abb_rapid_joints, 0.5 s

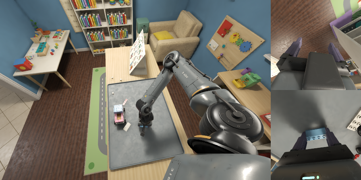R joints 74 51 -128 122 -48 -34 -150, 254 -248 25, 0 0 -100, 85 52 0, 62. L joints -12 109 -51 105 -25 5 101, 207 611 97, 0 0 -100, 0 -100 0, 94. Torso joints 563. Base. Head -55 58. Camera 200 -57 832, 31 -44 -85, -82 -58 0
T_ROB_R: MoveAbsJ [74.0,50.7,-128.1,122.0,-48.3,-33.6,-149.7], vmax, fine, tool0;
T_ROB_R: g_MoveTo 62.3;
T_ROB_L: MoveAbsJ [-12.0,108.9,-50.8,105.0,-25.2,4.9,100.7], vmax, fine, tool0;
T_ROB_L: g_MoveTo 94.0;
Set_torso [563.0];
Set_base [0.0,0.0,0.0];
Set_head [-54.9,57.7];

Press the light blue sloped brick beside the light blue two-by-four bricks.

T_ROB_R: MoveAbsJ [83.7,53.2,-120.2,127.9,-63.1,-24.0,-110.1], vmax, fine, tool0;
T_ROB_R: g_MoveTo 52.3;
T_ROB_L: MoveAbsJ [-12.0,109.1,-50.9,105.2,-25.1,5.0,100.8], vmax, fine, tool0;
Set_torso [562.1];
Set_base [-0.2,-0.1,0.0];
